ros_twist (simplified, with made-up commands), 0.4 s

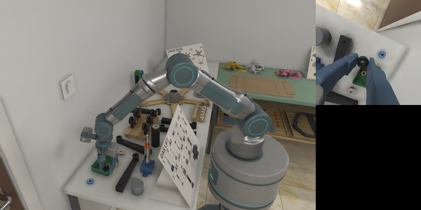R 693 75 99, 13 -2 -99, 98 -16 13, 28. Base. Camera 446 853 908, 0 -86 -52, -100 -1 1

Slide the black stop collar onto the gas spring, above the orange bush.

twist: {linear: {x: -0.122, y: -0.058, z: 0.183}, angular: {x: 0.00, y: 0.00, z: 0.00}}
gripper: {position: 0.022}
cmd_vel: {linear: {x: 0.000, y: 0.000}, angular: {z: 0.000}}
